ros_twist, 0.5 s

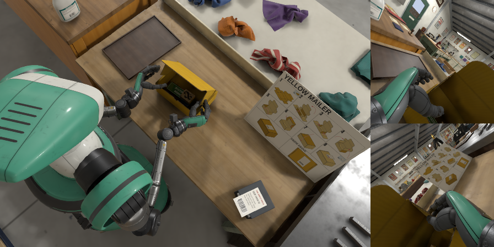R 509 -102 129, 87 46 -19, 46 -89 0, 0, tips 15 38 124, 20 53 125, 3 52 125, -12 55 120, -26 49 109. L 459 113 131, 90 -40 -20, -41 -91 0, 76, tips 15 -1 124, 21 -92 125, 4 -92 125, -12 -93 122, -27 -94 107. Base. Camera 82 -346 1183, 27 20 -94, 71 -70 5

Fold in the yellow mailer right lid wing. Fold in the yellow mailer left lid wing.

right_twist: {linear: {x: 0.000, y: 0.000, z: 0.000}, angular: {x: 0.00, y: 0.00, z: 0.00}}
right_gripper: {position: 0.001}
right_thumb: {thumb_x: 0.000, thumb_y: 0.000, thumb_z: 0.000}
right_index: {index_x: 0.000, index_y: 0.000, index_z: 0.000}
right_middle: {middle_x: 0.000, middle_y: 0.001, middle_z: 0.002}
right_ring: {ring_x: 0.000, ring_y: 0.000, ring_z: 0.000}
right_little: {little_x: -0.002, little_y: 0.002, little_z: 0.001}
left_twist: {linear: {x: 0.044, y: 0.138, z: 0.145}, angular: {x: 0.86, y: 0.28, z: -0.47}}
left_gripper: {position: 0.076}
left_thumb: {thumb_x: 0.000, thumb_y: 0.000, thumb_z: 0.000}
left_index: {index_x: 0.000, index_y: 0.000, index_z: 0.000}
left_middle: {middle_x: 0.000, middle_y: 0.000, middle_z: 0.000}
left_ring: {ring_x: 0.000, ring_y: 0.000, ring_z: 0.000}
left_little: {little_x: 0.000, little_y: 0.000, little_z: 0.000}
cmd_vel: {linear: {x: 0.000, y: 0.000}, angular: {z: 0.000}}
